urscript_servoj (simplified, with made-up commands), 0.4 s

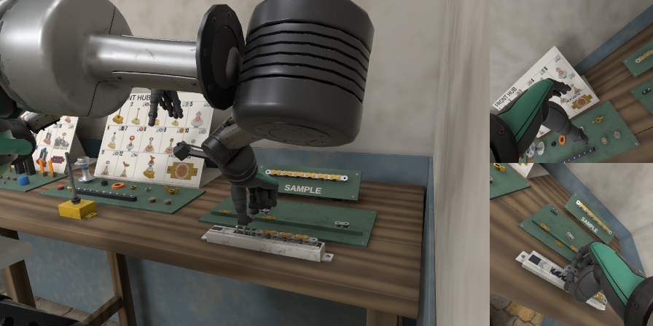R joints 33 86 -56 129 34 -48 63, 413 -293 46, 2 0 -100, 100 1 2, 2, tips 18 35 106, 19 58 108, 6 45 62, -10 43 56, -22 41 51. L joints 58 3 -34 88 12 -100 34, 589 24 223, 0 0 -100, -100 0 0, 96, tips 15 12 123, 21 -106 124, 4 -106 125, -13 -107 122, -28 -104 102. Torso joints 283. Base. Camera -210 -598 370, 86 43 -28, 43 -90 -6
right: servoj([0.5821, 1.5007, -0.9740, 2.2596, 0.5911, -0.8465, 1.1043])
right: rq_move(250)
right: set_thumb([0.018, 0.035, 0.106])
right: set_index([0.019, 0.058, 0.108])
right: set_middle([0.006, 0.045, 0.062])
right: set_ring([-0.010, 0.043, 0.056])
right: set_little([-0.022, 0.041, 0.051])
left: servoj([1.0186, 0.0521, -0.5926, 1.5402, 0.2054, -1.7507, 0.6010])
left: rq_move(0)
left: set_thumb([0.015, 0.012, 0.123])
left: set_index([0.021, -0.106, 0.124])
left: set_middle([0.004, -0.106, 0.125])
left: set_ring([-0.013, -0.107, 0.122])
left: set_little([-0.028, -0.104, 0.102])
set_torso([0.283])
set_base([0.000, 0.000, 0.0000])

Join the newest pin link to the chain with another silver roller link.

right: servoj([0.5680, 1.5176, -0.9792, 2.2830, 0.5504, -0.8882, 1.1960])
right: rq_move(255)
right: set_thumb([0.018, 0.042, 0.103])
right: set_index([0.020, 0.051, 0.105])
right: set_middle([0.006, 0.045, 0.063])
right: set_little([-0.021, 0.041, 0.051])
set_base([0.000, 0.000, -0.0001])
